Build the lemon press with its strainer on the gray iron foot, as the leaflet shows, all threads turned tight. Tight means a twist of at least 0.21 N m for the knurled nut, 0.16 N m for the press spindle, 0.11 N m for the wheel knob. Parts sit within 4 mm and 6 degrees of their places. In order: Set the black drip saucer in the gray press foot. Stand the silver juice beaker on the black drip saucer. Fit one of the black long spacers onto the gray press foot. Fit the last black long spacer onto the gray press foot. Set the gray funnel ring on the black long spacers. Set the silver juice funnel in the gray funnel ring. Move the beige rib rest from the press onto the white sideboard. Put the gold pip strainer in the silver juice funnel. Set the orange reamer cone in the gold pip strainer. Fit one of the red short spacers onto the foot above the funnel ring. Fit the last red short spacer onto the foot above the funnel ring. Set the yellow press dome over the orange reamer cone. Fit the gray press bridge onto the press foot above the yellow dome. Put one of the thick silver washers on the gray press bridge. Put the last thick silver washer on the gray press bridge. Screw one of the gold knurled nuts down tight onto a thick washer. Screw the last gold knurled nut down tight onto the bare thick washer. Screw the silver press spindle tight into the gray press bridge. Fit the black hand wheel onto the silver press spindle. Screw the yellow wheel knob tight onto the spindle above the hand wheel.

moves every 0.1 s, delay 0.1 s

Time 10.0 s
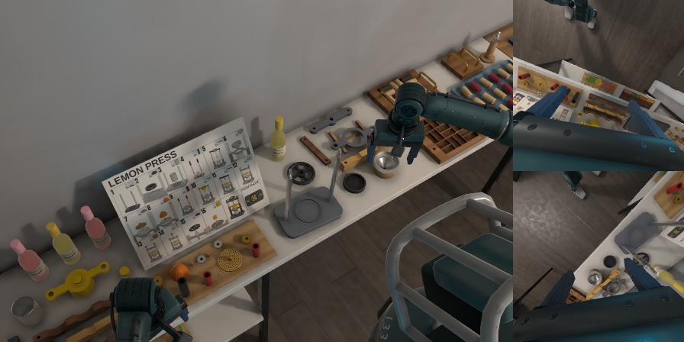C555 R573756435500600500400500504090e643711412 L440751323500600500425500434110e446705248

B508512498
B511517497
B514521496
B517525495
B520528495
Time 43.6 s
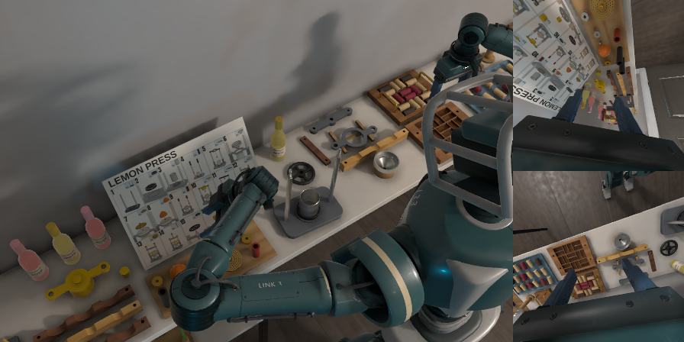C555 R619752489501600499411500455082e685711458 L453768391438578496503498400057e463708323

L469538476499485502500
L468538475499485502500
L468538475500485502500
L469537476500485502500
L471535478500485502500
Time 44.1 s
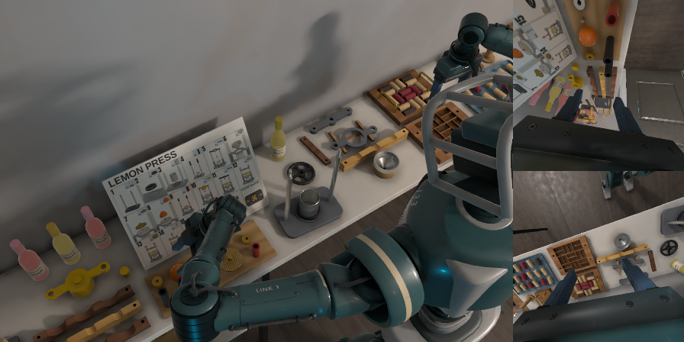C555 R619752489501600499411500455082e685711458 L436789377439576477532498405057e463714322

L474532480500487502500
L480524485500490501500e500511505
L487515490500494501500e500510502
L494507495e501507498
L498502499500499500500e500502500
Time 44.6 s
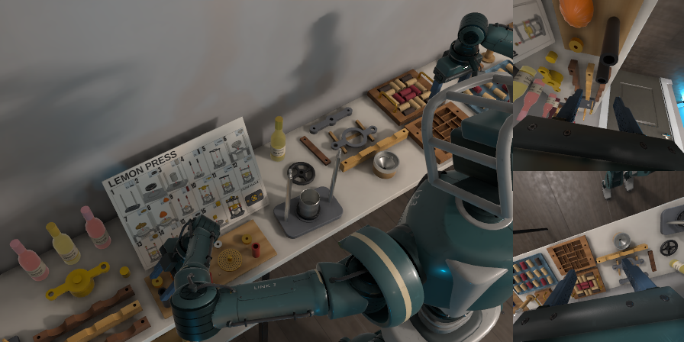C555 R619752488501600499411500455082e685711458 L425802368442574466550499413057e463720324

hold
hold
hold
hold
hold
L500506500501501500488
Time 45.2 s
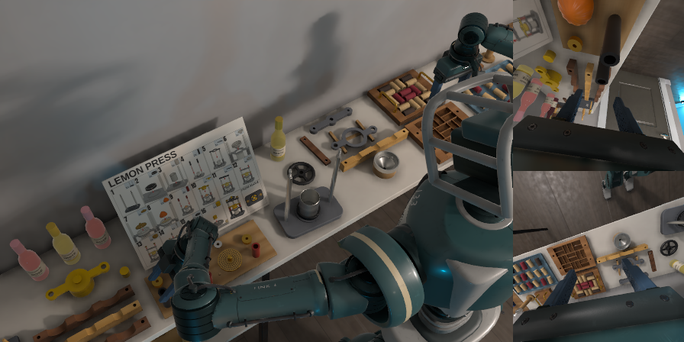C555 R619752488501600499411500455082e685711458 L425802368442574465550498414057e463719325

L499513500
L499517499500500500500
L500519500
L500519500
L500519500
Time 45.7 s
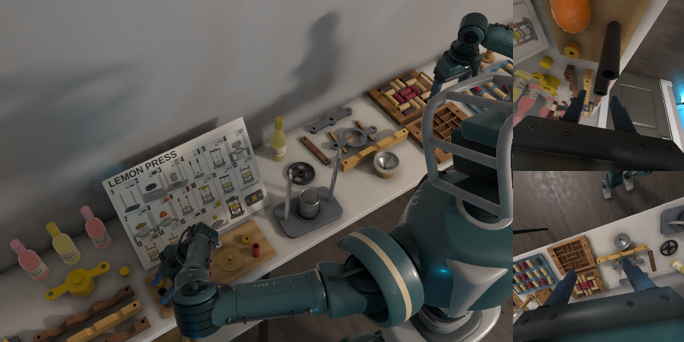C555 R619752489501600499411500455082e685711458 L425809368442574466550499413045e462722327

L500517500
L501514500
L500508500
hold
hold
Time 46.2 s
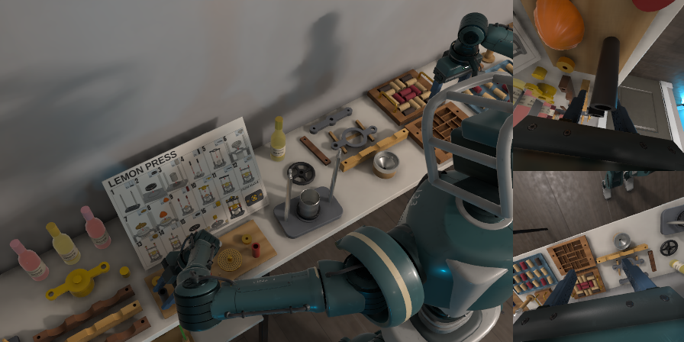C555 R619752489501600499411500455082e685711458 L425817368442574466550499413045e462725331

L500499500500500500468
hold
hold
hold
hold
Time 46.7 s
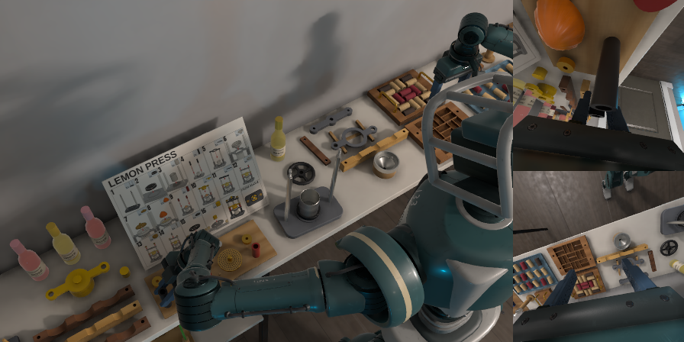C555 R619752489501600499411500455082e685711458 L425817368442574466550499413024e462725331

hold
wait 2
L500491500
L500481500
L500468501500502500500
L500459501500505500500
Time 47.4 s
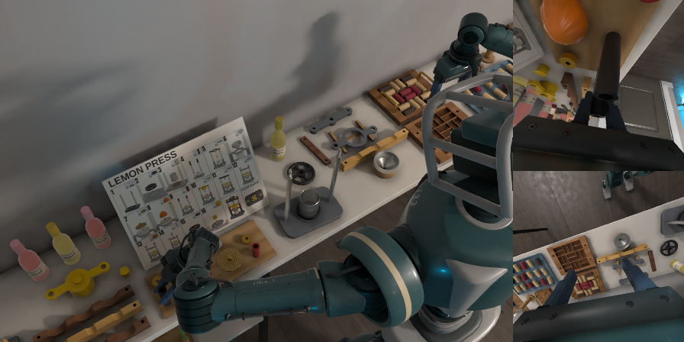C555 R619752489501600499411500455082e685711458 L425813368442574466549499413024e462724329

L501452501500508500500e503482472
L504449503499511500500
L516455509499513500500
L529465515500513501500
L540481519500512501500
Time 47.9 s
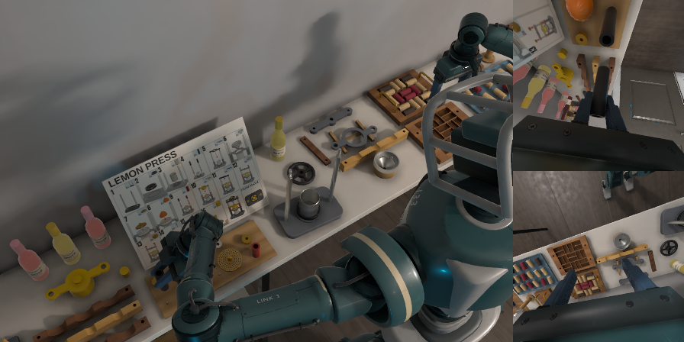C555 R619752488501600499411500455082e685711458 L430787371437574478532499405024e465716313

L547493523500512500500
L550500524500511500500
L550501523500510500500e493498531
L550501523500511499500e494498536
L550500524500511499500e495499540
